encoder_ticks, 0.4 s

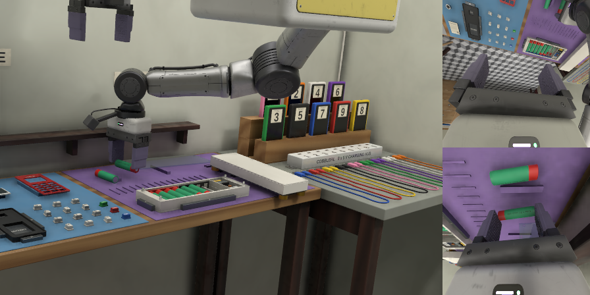R joints 41 19 -63 75 44 -83 -48, 522 -114 42, 0 0 -100, 100 9 0, 64. L joints 75 26 -79 116 80 -100 88, 421 52 333, 0 0 -100, 0 -100 0, 94. Torso joints 487. Base. Camera -563 778 405, 65 -73 -22, -73 -68 9
2509,2268,1331,2898,2550,1101,1500,64,2900,2346,1147,3373,2953,916,3051,94,487,0,0,2048

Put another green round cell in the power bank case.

2427,2393,1334,3167,2539,1036,1655,54,2900,2346,1147,3374,2953,916,3052,94,487,0,0,2048
